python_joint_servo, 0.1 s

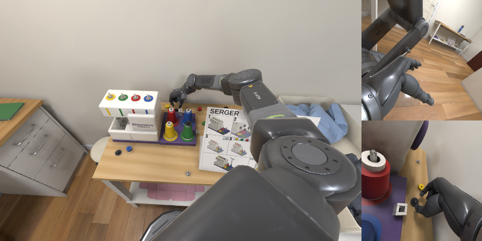R joints 73 48 -104 47 133 -34 -53, 589 -422 802, 0 0 -100, 88 47 0, 15, tips 15 25 124, 15 68 125, 6 43 74, -10 40 66, -21 40 59. L joints -2 18 -27 31 41 -93 -107, -82 334 539, -77 44 -47, 51 86 -3, 96, tips 15 12 123, 21 -106 124, 4 -106 125, -13 -107 122, -28 -104 102. Torso joints 331. Base. Head -37 49. Camera 60 -49 1419, 51 -40 -76, -61 -80 1
right.servo_j([1.275, 0.839, -1.809, 0.818, 2.330, -0.585, -0.933])
right.gripper.move(0.015)
right.move_thumb(0.015, 0.025, 0.124)
right.move_index(0.015, 0.068, 0.125)
right.move_middle(0.006, 0.043, 0.074)
right.move_ring(-0.010, 0.040, 0.066)
right.move_little(-0.021, 0.040, 0.059)
left.servo_j([-0.031, 0.306, -0.470, 0.535, 0.721, -1.631, -1.864])
left.gripper.move(0.096)
left.move_thumb(0.015, 0.012, 0.123)
left.move_index(0.021, -0.106, 0.124)
left.move_middle(0.004, -0.106, 0.125)
left.move_ring(-0.013, -0.107, 0.122)
left.move_little(-0.028, -0.104, 0.102)
torso.move(0.331)
base.move(0.000, 0.000, 0.000)
head.move(-0.650, 0.851)

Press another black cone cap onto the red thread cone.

right.servo_j([1.256, 0.822, -1.804, 0.791, 2.331, -0.580, -0.937])
right.move_index(0.015, 0.067, 0.125)
